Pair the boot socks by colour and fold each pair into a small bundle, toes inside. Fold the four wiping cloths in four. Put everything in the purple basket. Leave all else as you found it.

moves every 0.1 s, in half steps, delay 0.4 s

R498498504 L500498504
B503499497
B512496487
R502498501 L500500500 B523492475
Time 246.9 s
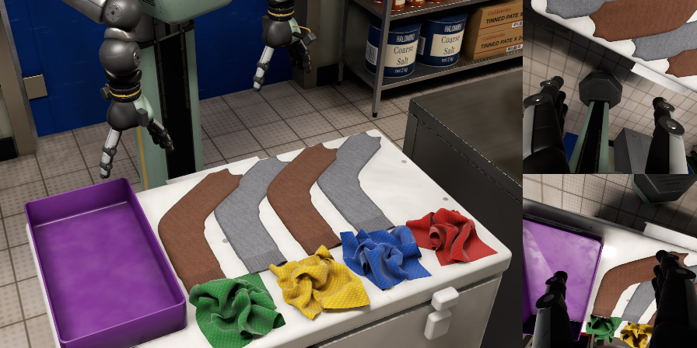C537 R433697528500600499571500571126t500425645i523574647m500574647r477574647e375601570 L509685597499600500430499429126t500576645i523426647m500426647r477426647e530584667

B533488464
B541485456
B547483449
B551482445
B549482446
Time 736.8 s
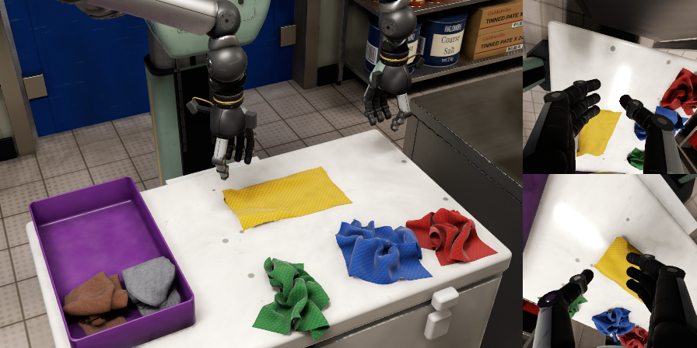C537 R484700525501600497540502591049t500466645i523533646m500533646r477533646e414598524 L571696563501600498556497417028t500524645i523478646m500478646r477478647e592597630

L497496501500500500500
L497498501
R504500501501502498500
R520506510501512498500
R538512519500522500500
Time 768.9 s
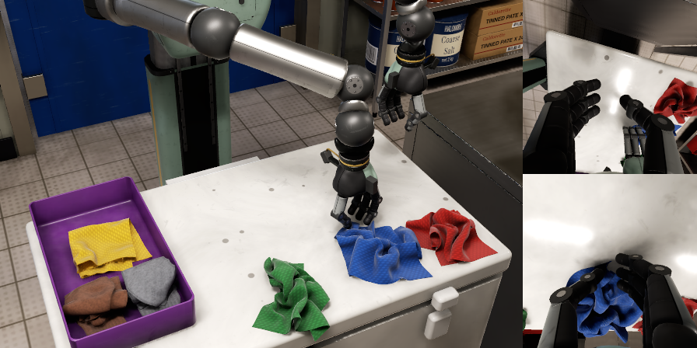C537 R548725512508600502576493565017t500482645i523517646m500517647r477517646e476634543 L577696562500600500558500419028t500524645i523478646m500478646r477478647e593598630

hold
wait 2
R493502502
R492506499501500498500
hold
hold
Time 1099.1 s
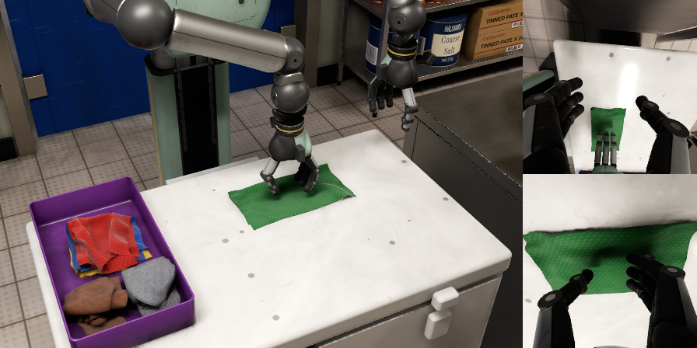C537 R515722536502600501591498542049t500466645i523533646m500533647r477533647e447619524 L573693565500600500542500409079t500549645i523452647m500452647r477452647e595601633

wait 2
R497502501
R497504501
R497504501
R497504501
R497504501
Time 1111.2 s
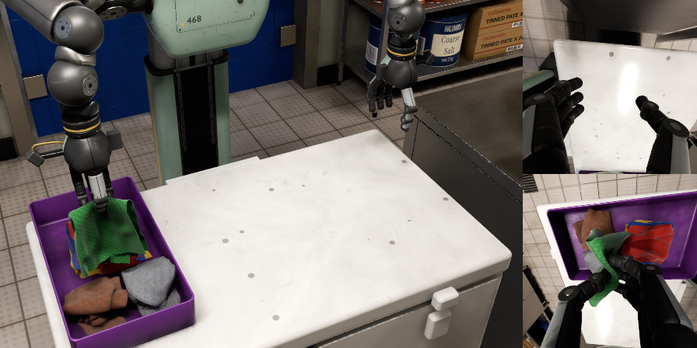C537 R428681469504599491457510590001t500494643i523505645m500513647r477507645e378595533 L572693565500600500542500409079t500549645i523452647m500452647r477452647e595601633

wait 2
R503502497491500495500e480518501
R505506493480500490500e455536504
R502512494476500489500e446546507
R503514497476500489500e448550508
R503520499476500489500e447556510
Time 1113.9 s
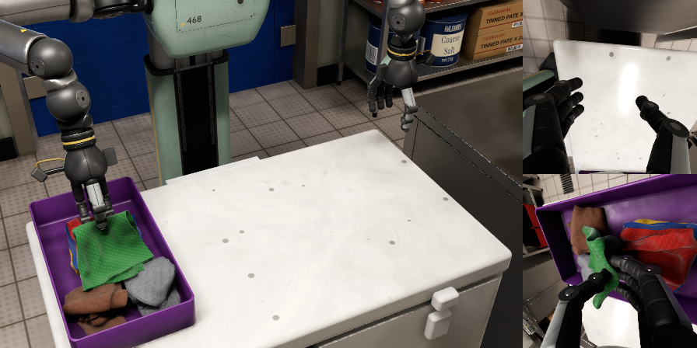C537 R423702481519590461462544581001t500494643i523505645m500513647r477506645e346627546 L573693565500600500542500409079t500549645i523452647m500452647r477452647e595601632

R490516526504500501500
R490516526503500503500
R488516525503500503500
R488514525504500501500
R488512525504500501500
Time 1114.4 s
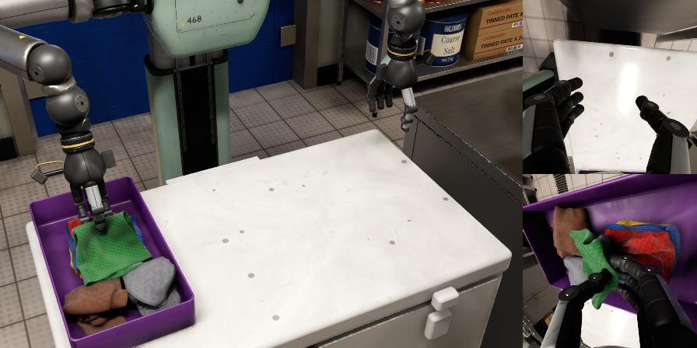C537 R420708488518591463461541583001t500494643i523505645m500512647r477506645e343631549 L573693565500600500542500409079t500549645i523452647m500452647r477452647e595601632

R494506517
hold
hold
hold
hold
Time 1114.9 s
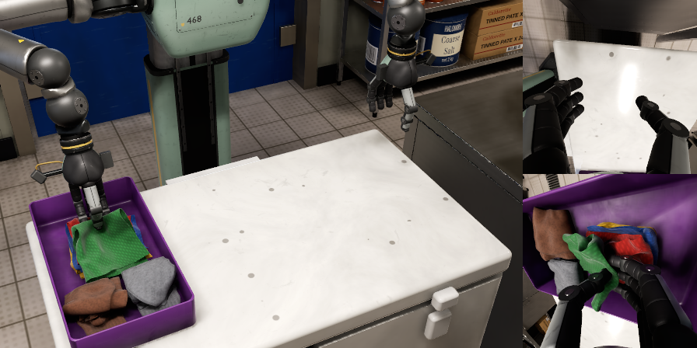C537 R417712494516593466461538584001t500494643i523505645m500512647r477506645e341633552 L572693565500600500542500409079t500549645i523452647m500452647r477452647e595601632

hold
R496496511
R493494519
R493494519
R494496515500498500500
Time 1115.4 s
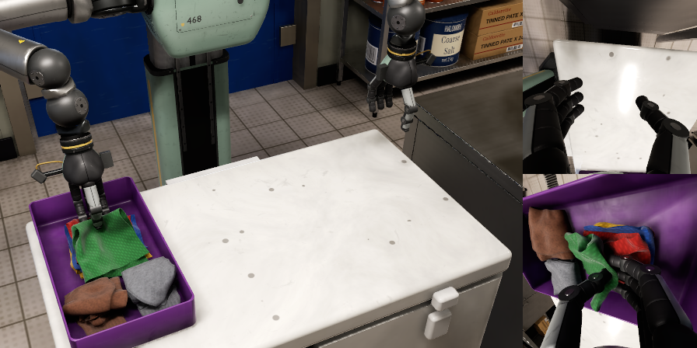C537 R417712494516593466461537584001t500494643i523505645m500512647r477506645e341633551 L573693565500600500542500409079t500549645i523452647m500452647r477452647e595601632

R496498511t500501499i500504501m500496498r500503501
R497498507502500501500t500490501i500512502m500504499r500511502
Rt500482502i500517502m500510500r500516502
R500500504504500501500t500481502i500515501m500511500r500514501
Rt500487501r500509500
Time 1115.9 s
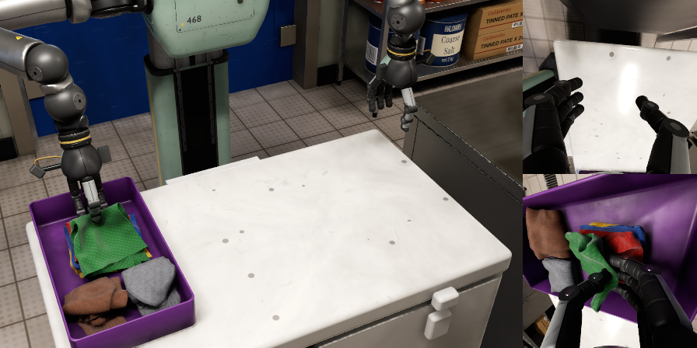C537 R415712498516593466460537584001t500494643i523505645m500512647r477506645e339635555 L572693565500600500542500409079t500549645i523452647m500452647r477452647e595601632

R499500504501500503500t500499500i500499500m500498500r500499500
R499500504503500503500t500500499i500499500m500499500r500500499
R499498504504500501500t500497500i500503500m500503500r500503500
R498498506504500501500t500495500i500505500m500505500r500505500
R498498506504500501500i500505500
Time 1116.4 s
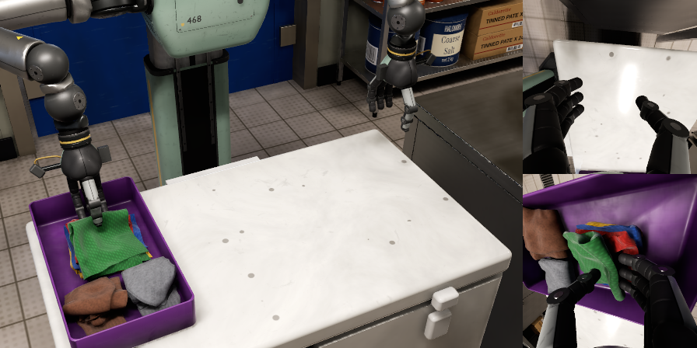C537 R415712498515594468460535585028t500476645i523522647m500522647r477521647e340634554 L573693565500600500542500409079t500549645i523452647m500452647r477452647e595601632

R500496506504500501500
R497496507504500501500
R496496509505500504500r500501500
R496494509509500505500
R496490511511500504500
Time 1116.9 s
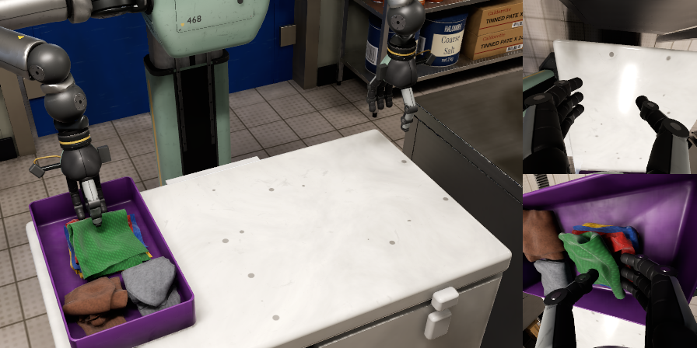C537 R415712499514595472459531586033t500474645i523525647m500525647r477524647e340633552 L572693565500600500542500409079t500549645i523452647m500452647r477452647e595601632

R495486513513500505500
R496482511512500507500
R497478507512500507500
R499470502512500507500
R503462499510500506500e521466478
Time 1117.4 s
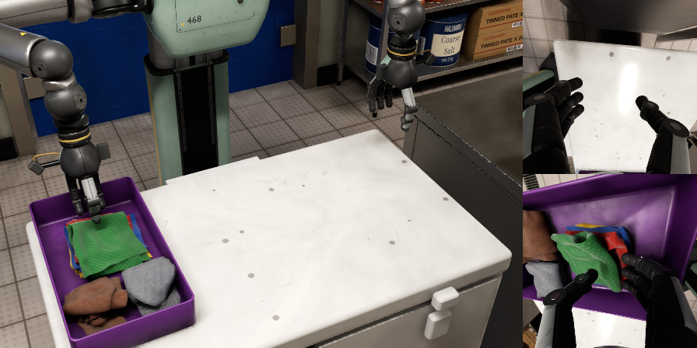C537 R413710502510598481458522588034t500473645i523526647m500525647r477525647e343631549 L573693565500600500542500409079t500549645i523452647m500452647r477452647e595601632

R503454499509500505500e524454482
R501450498509500504500e524442488
R497444497509500504500e526432493
R495438496509500505500e527428497
R492430493509500505500e530424501
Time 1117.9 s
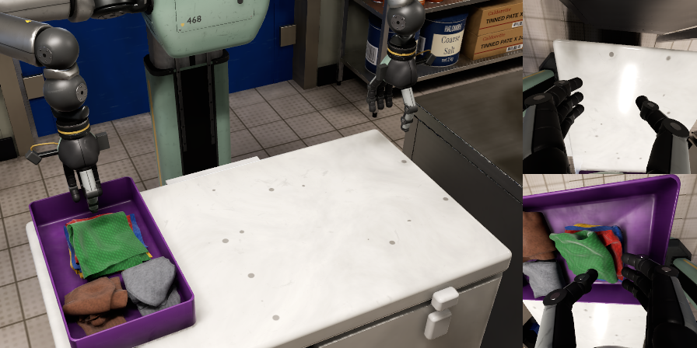C537 R413702502504599491457510590034t500473645i523526647m500525647r477525647e348623545 L573693565500600500542500409079t500549645i523452647m500452647r477452647e595601632

R490430492509500504500e530426505
R493456495506500502500e523452502
R497484501
R499498502
hold
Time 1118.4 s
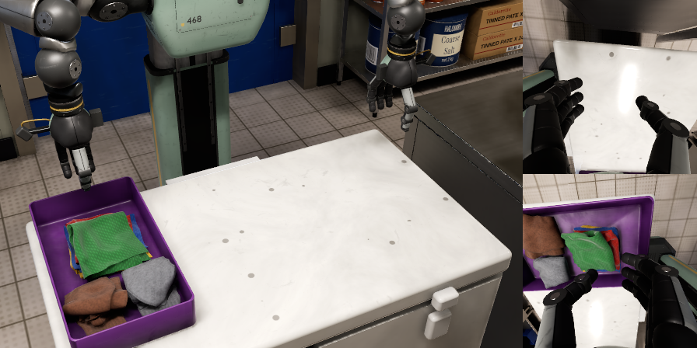C537 R412685500501600499457501590034t500473645i523526647m500525647r477525647e354605545 L573693565500600500542500409079t500549645i523452647m500452647r477452647e595601632

R501498503t500499500i500501500m500502500r500501500 Lt500502500i500498500m500498500r500498500
R510494508498500499500t500495500i500505500m500505500r500505500 L498492506498500499500t500506500i500495500m500495500r500495500
R517488513496500499500t500492500i500508500m500508500r500508500 L496486509496500499500t500509500i500492500m500492500r500492500
R520486516496500499500t500489500i500510500m500511500r500511500 L496482511496500499500t500511500i500490500m500490500r500490500
R520486516496500499500t500488500i500511500m500512500r500512500 L496482511496500499500t500512500i500489500m500489500r500489500
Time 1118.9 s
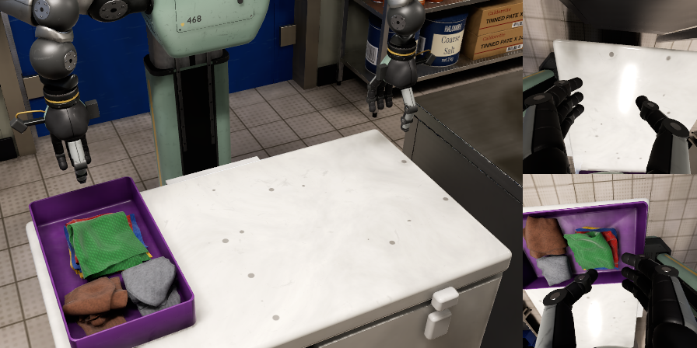C537 R411683500500600500457500590034t500473645i523526647m500525647r477525647e354603545 L572693565500600500542500409079t500549645i523452647m500452647r477452647e595601632

R520486514494500498500t500487500i500512500m500512500r500512500 L496482509494500498500i500492499
R520486514494500498500t500487500i500512500m500512500r500512500 L496484511
R520488514496500499500t500487500i500512500m500512500r500512500 L496484511496500499500t500502499r500498499
R520486514496500499500t500487500i500512500m500512500r500512500 L496482511496500499500
R520486514495500496500t500487500i500512500m500512500r500512500 L496482511496500499500
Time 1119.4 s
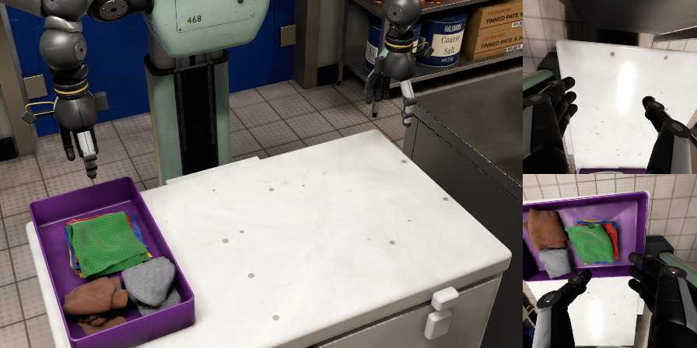C537 R416680503501600497457503590058t500462645i523537647m500538647r477538647e355602546 L572690567501600497543497410104t500561646i523440647m500440647r477440647e596600636

R520486514495500496500t500487499i500512499m500512499r500512499 L496484511496500499500
R520486514496500499500t500490499i500510499m500509499r500509499 L494482510497500497500t500501500
R520486514496500499500 L495482509497500497500
R520488514494500498500t500496500i500503500m500503500r500503500 L496484509496500499500e497490514
R520486514494500498500e507486505 L496484511496498499500e495486518
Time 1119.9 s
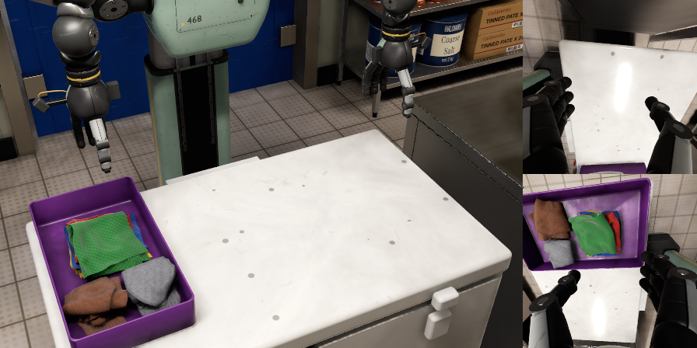C537 R422677506504600492457509590097t500442645i523557647m500557647r477557647e355600546 L571685570503600493542492410109t500564645i523437646m500437647r477437646e596599641

R520484516496500499500e507484503 L496482511496500499500e494484517
R520486516497500497500e508486501 L496482511494500498500e494484515
R520488514495500496500 L496482509
R518488514494500498500 L496484511496500499500
R519486512496500499500 L496484511496500499500
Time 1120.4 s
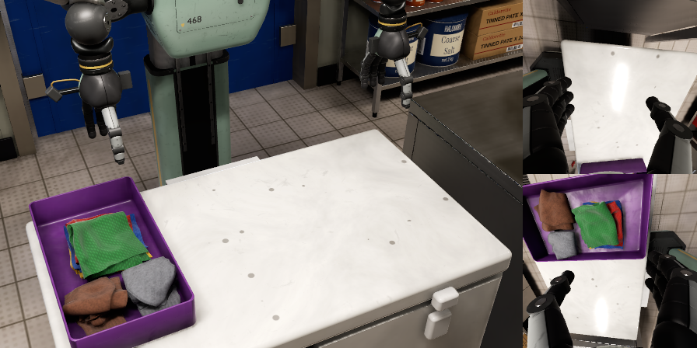C537 R427674509505599488457513589109t500436645i523563646m500563647r477563646e356598547 L569681572505599490543489410110t500565645i523437646m500437647r477437646e595597644

R520486514496500499500 L496482511496500499500
R520486514494500498500 L496482509496500499500
R520486514494500498500 L495482509496500499500
R518486514497500497500 L494484510497500497500
R518486514497500497500 L496484511497500497500
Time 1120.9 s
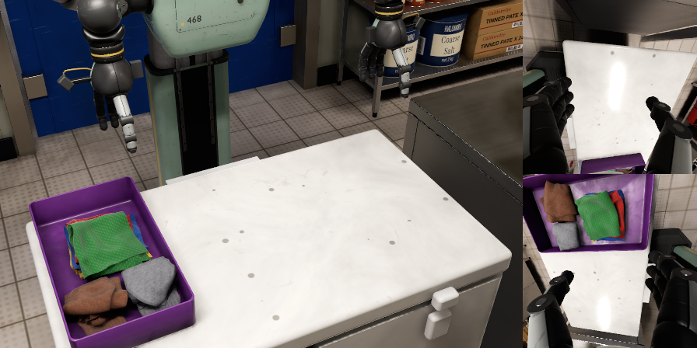C537 R433670512507598484458517589110t500435645i523563647m500563647r477563646e358594547 L569677574506599486542485411110t500565645i523437646m500437647r477437646e595595649

R518486514494500498500 L496484511496500499500
R518488514 L494484510496500499500
R513492511498500499500 L497488507
L499494502498500499500
hold
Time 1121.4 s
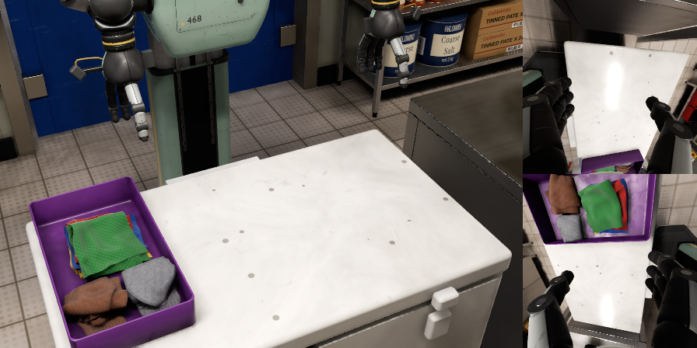C537 R438667515509598480458522588110t500435645i523563647m500563647r477563646e360592547 L568672576509598483542481411110t500565645i523437646m500437647r477437646e595595652

hold
hold
hold
hold
hold
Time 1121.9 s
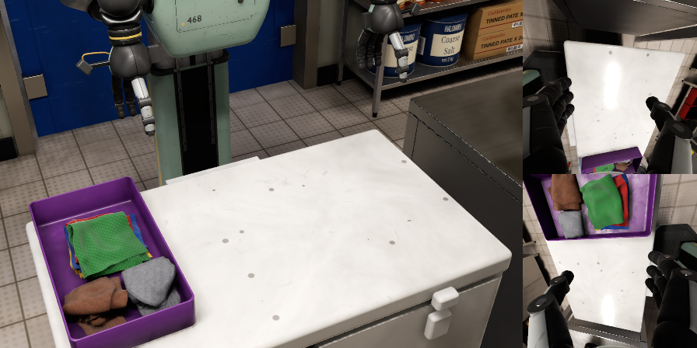C537 R441666517509597479458523588110t500435645i523563647m500563647r477563646e362590547 L567671577509598481542479412110t500565645i523437646m500437647r477437646e595595654

hold
hold
hold
hold
hold
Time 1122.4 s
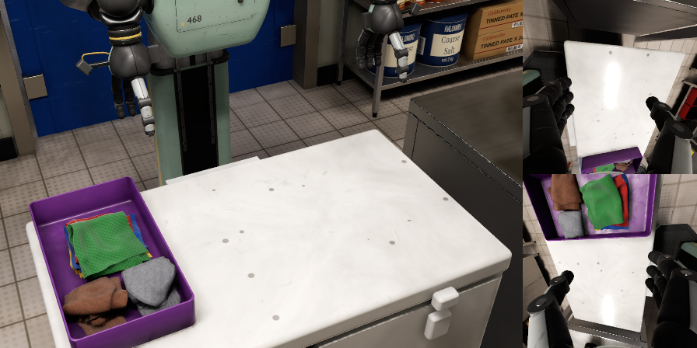C537 R441666517509597479458523588110t500435645i523563647m500563647r477563646e362590547 L567671577509598481542479412110t500565645i523437646m500437647r477437646e595595654

hold
hold
